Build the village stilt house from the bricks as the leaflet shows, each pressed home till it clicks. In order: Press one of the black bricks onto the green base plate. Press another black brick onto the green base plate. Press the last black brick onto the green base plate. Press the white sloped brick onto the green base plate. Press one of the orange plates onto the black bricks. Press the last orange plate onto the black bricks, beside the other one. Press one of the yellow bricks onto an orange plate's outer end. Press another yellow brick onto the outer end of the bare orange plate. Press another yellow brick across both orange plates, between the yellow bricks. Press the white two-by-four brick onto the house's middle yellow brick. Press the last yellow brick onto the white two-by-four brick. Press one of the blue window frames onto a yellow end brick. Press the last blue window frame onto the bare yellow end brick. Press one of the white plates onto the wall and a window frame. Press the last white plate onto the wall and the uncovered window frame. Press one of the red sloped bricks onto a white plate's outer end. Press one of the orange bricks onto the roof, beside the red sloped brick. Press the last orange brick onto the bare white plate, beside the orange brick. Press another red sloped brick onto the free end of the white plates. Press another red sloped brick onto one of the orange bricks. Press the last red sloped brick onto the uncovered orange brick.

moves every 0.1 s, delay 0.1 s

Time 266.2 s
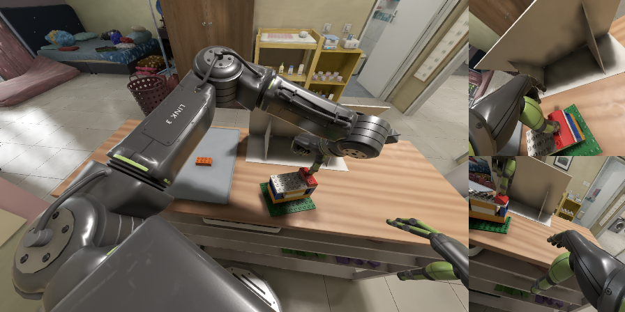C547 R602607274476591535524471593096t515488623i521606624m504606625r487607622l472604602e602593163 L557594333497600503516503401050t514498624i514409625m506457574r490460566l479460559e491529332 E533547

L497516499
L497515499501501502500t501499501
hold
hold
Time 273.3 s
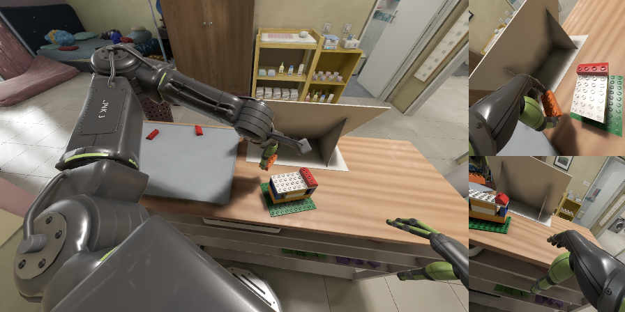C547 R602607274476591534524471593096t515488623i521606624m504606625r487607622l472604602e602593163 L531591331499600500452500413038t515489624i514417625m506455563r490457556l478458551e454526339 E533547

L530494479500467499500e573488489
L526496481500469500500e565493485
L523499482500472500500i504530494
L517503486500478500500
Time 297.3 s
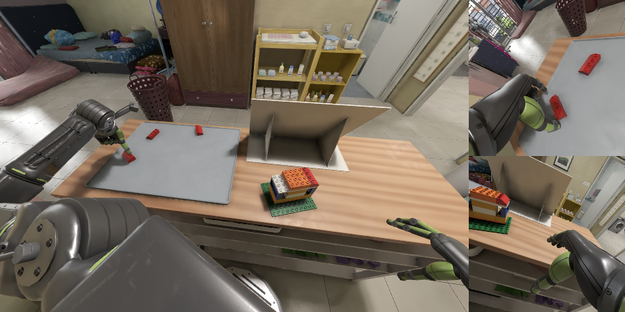C547 R602606274476591535524471593096t515488623i521606624m504606625r487607622l472604602e603593163 L387609363501600500575500434050t516498625i515408626m506457574r490460566l479461559e382573274 E533547

hold
hold
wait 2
L502499501
L504499501
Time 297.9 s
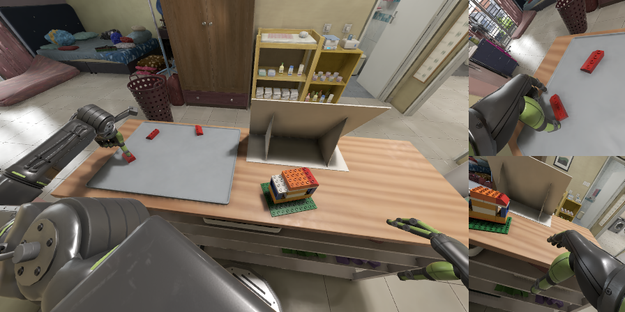C547 R602606274476591535524471593096t515488623i521606624m504606625r487607622l472604602e603593163 L386610363500600500575500434050t516498625i515408626m506457574r490460566l479461559e382573274 E533547

hold
hold
hold
L502504500
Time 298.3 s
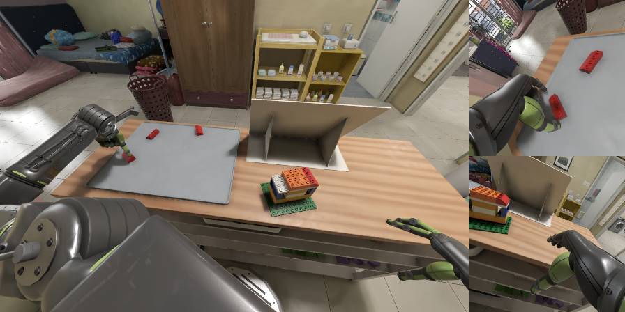C547 R602606274476591535524471593096t515488623i521606624m504606625r487607622l472604602e603593163 L387610363500600500575500434050t516498625i515408626m506457574r490460566l479461559e382573274 E533547

L502509500
L501513500e501504498
L501515501e501504498
L501512501e501503500
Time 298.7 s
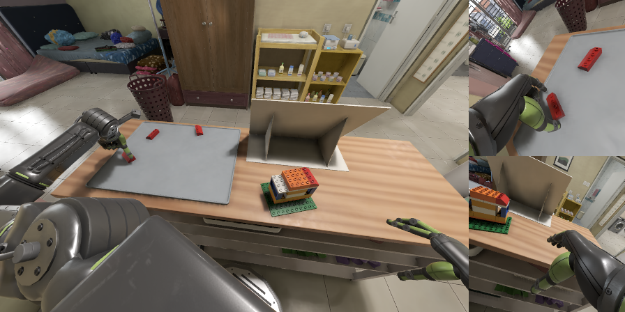C547 R602606274476591535524471593096t515488623i521606624m504606625r487607622l472604602e603593163 L387615363500600500575500434050t516498625i515408626m506457574r490460566l479461559e382574274 E533547

L501507500
hold
L501500500
hold
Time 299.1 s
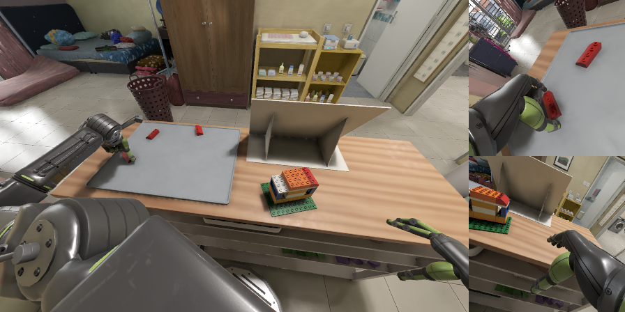C547 R602606274476591535524471593096t515488623i521606624m504606625r487607622l472604602e603593163 L387618363500600500575500434050t516498625i515408626m506457574r490460566l479461559e382574273 E533547

hold
Lt500496500i500505500
L501500500t500490500i500511500
Lt499490500i499511500
L501500501t499490500i499504500
Lt500497500i500505500
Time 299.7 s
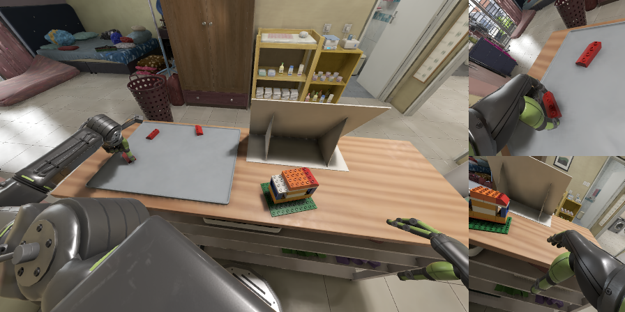C547 R602606274476591535524471593096t515488623i521606624m504606625r487607622l472604602e603593163 L387618363500600500575500434040t515491625i514416626m506457574r490460566l479461559e382574273 E533547

L501498500t501485499i502518498m500500498r500500498l500499498
L501495500t502473496i503530495m500500497r500500497l501500497
L502491501t502469495i503531494m500500497r500500497l501500497
L510486503t503467494i504532493m500500497r500500497l501500497
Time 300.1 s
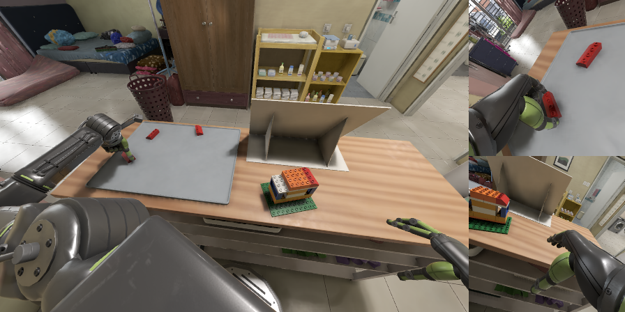C547 R602606274476591535524471593096t515488623i521606624m504606625r487607622l472604602e603593163 L387616363500600500575500434038t515490625i515418625m506457571r490460563l479461557e382574274 E533547

L520483506m500500497r500500497
L535483510500501501500m500500497r500500497l500500498
L547485512i502533492m500500497r500500497l500500498e504489531
L558486512499502500500e507485538
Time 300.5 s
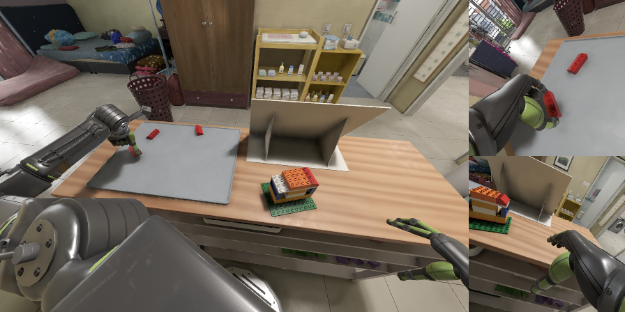C547 R602606274476591535524471593096t515488623i521606624m504606625r487607622l472604602e603593163 L401610367499600501575501434037t515490625i517418626m506457567r490460560l479461554e383570283 E533547

L563486511499503500500t503468493m500500497r500499498l500499498e509474543
L566487508500504500500e512467544
L567488504500505500500
L566487500500505499500m500499498r499499499l500499499
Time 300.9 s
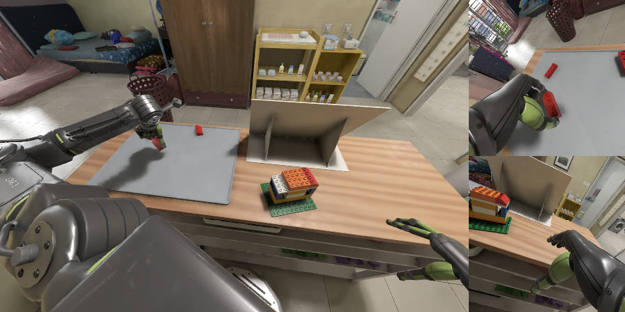C547 R602607274476591535524471593096t515488623i521606624m504606625r487607622l472604602e603593163 L429605370499600500571501429037t516490624i516418625m506457564r491459558l479460552e388558302 E533547

L566488497499506499500
L566489492499507500500
L566489488500507500500t502469494i503531493m500499499r500499499l500499499
L565489484500507499500
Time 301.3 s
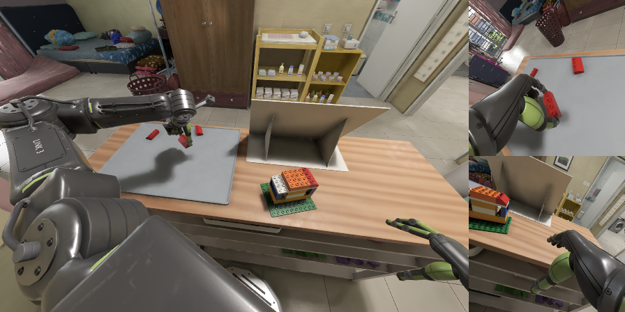C547 R602607274476591534524471593096t515488623i521606624m504606625r487607622l472604602e603593163 L457600367499600500564501423038t516490624i516418625m506456563r490459557l478459551e402544320 E533547

L564489481500508499500t502470495i502530494r500499499
L562490476500509500500
L560491472500510500500e550477523
L558491469499510499500t502471495i503529494r500499500
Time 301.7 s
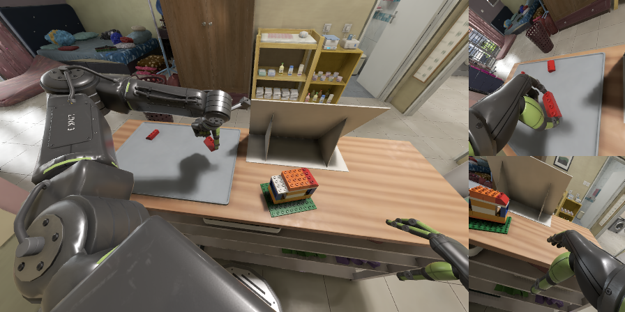C547 R602607274476591534524471593096t515488623i521606624m504606625r487607622l472604602e602593163 L484596357499600501553501415038t516490624i515418625m506455562r490458556l478458551e423533333 E533547

L557490466499510499500
L555491463500510500500
L553493460500511500500e560482506
L551494458499511499500e559474498
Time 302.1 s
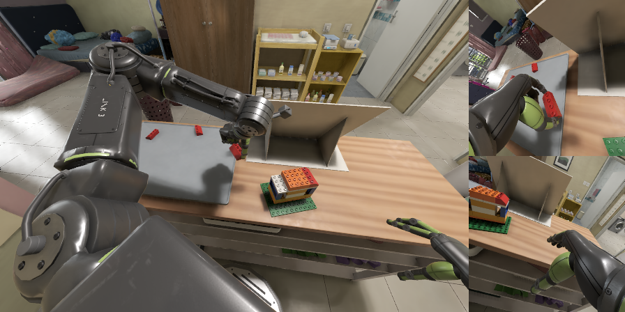C547 R602606274476591534524471593096t515488623i521606624m504606625r487607622l472604602e602593163 L508593341499600501540501408038t516490624i515418625m506455562r490457556l478458551e448526338 E533547

L549494456499511499500e558477493
L543496457500511500500e554487491
L537497461500510500500e548494490
L530499468499508499500e538498491
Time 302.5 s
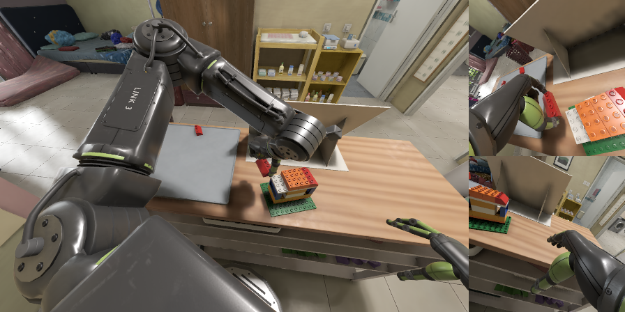C547 R602607274476591535524471593096t515488623i521606624m504606625r487607622l472604602e602593163 L528591324499600501525501403038t516490624i515418625m506455562r490457556l478458551e472519335 E533547

L522502474499506499500
L511506486500504499500
L503508495
L499506499
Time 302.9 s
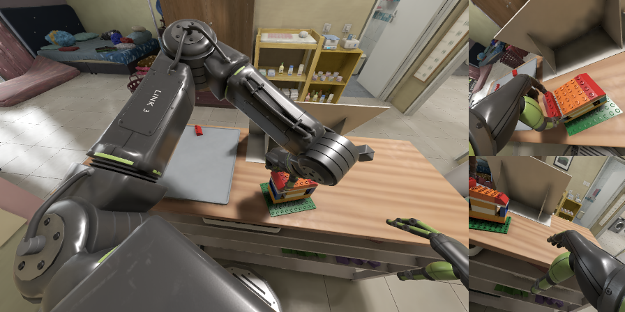C547 R602607274476591535524471593096t515488623i521606624m504606625r487607622l472604602e602593163 L534594316500600500519501402038t516490624i515418625m506455562r490457556l478458551e481520333 E533547

L498501500499500500500
hold
L499499500
hold
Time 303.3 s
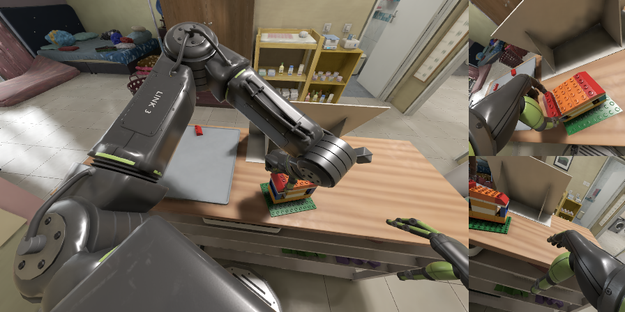C547 R602607274476591535524471593096t515488623i521606624m504606625r487607622l472604602e602593163 L534594316500600500519500402038t516490624i515418625m506455562r490457556l478458551e481521333 E533547

hold
L498499500
L497500500
L497500500
Lt501471495
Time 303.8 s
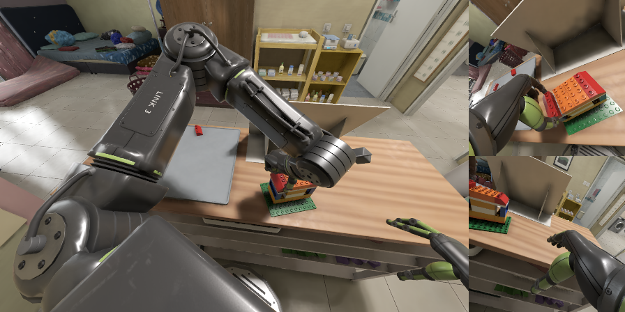C547 R602607274476591535524471593096t515488623i521606624m504606625r487607622l472604602e602593163 L534594316500600500519500402038t516490624i515418625m506455562r490457556l478458551e480521333 E533547

hold
hold
L502499501
L504499503501501500500
L503500502
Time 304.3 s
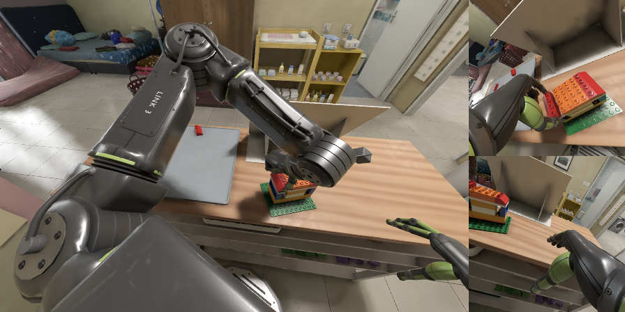C547 R602607274476591535524471593096t515488623i521606624m504606625r487607622l472604602e602593163 L535594317500600500518500402038t515490624i515418625m506455562r490457556l478458551e481521333 E533547

L501501501
L499503500
L499504500
hold
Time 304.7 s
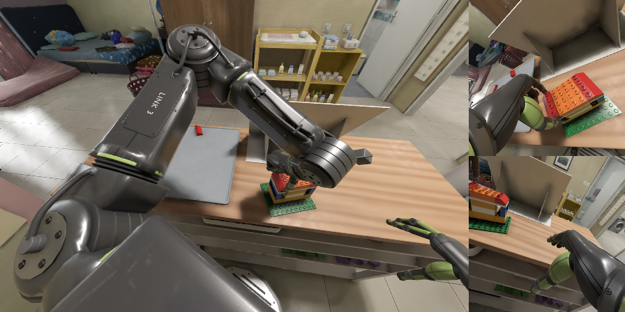C547 R602607274476591535524471593096t515488623i521606624m504606625r487607622l472604602e602593163 L535596317500600500518500402038t515490624i515418625m506455562r490457556l478458551e482522333 E533547

hold
L498501500t500478497i502522496
Lt500493500i501508500
Lt500501500i500499500
L499499500t500503500i500497500
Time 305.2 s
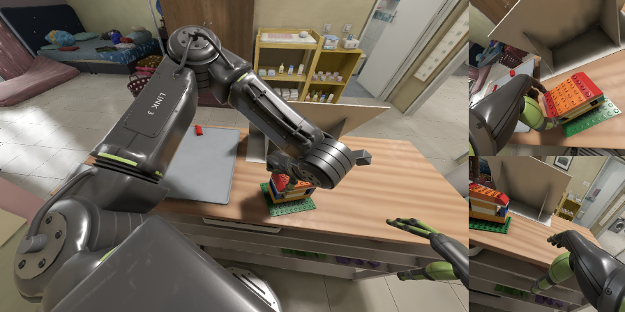C547 R602607274476591535524471593096t515488623i521606624m504606625r487607622l472604602e602593163 L535596317500600500518501402041t515492624i515417625m506455562r490457556l478458551e482522333 E533547

L499493500t500504500i500495500
L499485502500501500500t500508500i500491500m500501505r500502503l500502504
L496482510501501500500t500506500i500494500m500502507r500503504l500501503
L493485518503500500500t500503500m500501508r500500505l501502505
